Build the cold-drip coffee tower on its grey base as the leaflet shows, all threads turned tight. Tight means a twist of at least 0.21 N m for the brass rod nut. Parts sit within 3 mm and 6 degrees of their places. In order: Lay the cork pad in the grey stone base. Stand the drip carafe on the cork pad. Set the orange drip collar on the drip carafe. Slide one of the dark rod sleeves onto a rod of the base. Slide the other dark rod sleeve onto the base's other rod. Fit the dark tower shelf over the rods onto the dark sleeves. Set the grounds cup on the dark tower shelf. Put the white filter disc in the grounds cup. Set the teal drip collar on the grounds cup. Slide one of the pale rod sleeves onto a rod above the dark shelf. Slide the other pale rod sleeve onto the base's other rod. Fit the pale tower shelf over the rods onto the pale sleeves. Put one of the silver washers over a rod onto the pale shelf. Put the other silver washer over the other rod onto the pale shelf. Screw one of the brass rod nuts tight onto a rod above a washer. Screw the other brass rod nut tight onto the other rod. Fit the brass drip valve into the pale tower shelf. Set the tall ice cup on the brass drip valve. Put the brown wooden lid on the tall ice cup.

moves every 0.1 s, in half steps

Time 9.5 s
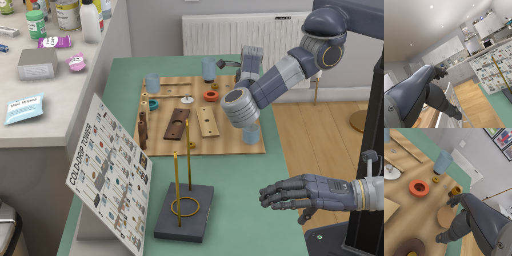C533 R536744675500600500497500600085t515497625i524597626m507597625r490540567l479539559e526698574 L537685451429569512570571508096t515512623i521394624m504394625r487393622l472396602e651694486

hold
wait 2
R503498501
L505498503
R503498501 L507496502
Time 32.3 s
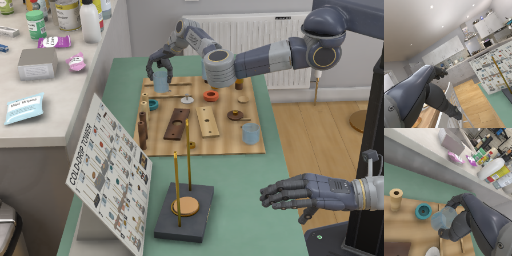C533 R462729680500600501412499547052t515511624i524578626m506578626r489543556l478542551e514680599 L537685451429569512570571509096t515512623i521394624m504394625r487393622l472396602e652695486

R547488402497494499500e517502400
R546488400499494498500e525502400
R546488400499494498500e532500402
R546488400499494498500
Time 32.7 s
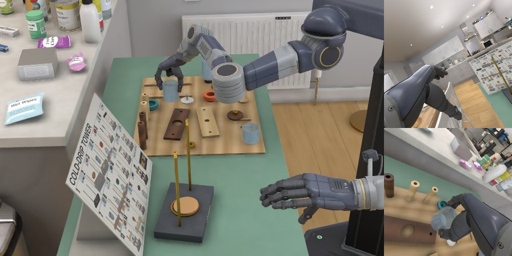C533 R472727658499600501410499543052t515511624i524578626m506578626r489543556l478542551e519681577 L537685451429569512570571509096t515512623i521394624m504394625r487393622l472396602e652695486

R546488400497494499500
R546488400497494499500
R544488400499494498500e564496411
R542490399499494498500
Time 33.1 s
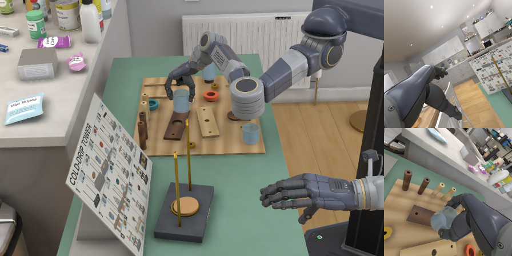C533 R482725636500600501408500539052t515511624i524578626m506578626r489543556l478542551e531682557 L537685451429569512570571509096t515512623i521394624m504394625r487393622l472396602e652695486

R542490399
R540492400499494498500
R537494398e604498430
R537494396498494501500
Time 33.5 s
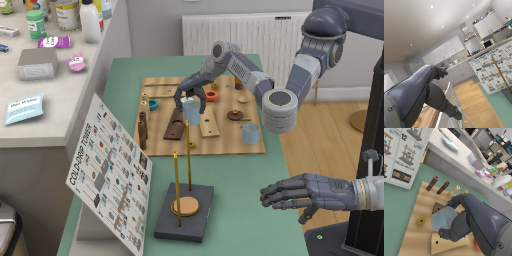C533 R490723613500600501407500536052t515511624i524578626m506578626r489543556l478542551e551682540 L537685451429569512570571509096t515512623i521394624m504394625r487393622l472396602e652695486

R537494396498492501500
R535498397499494498500
R532500396499496498500e621500473
R531500396500494500500e619500484
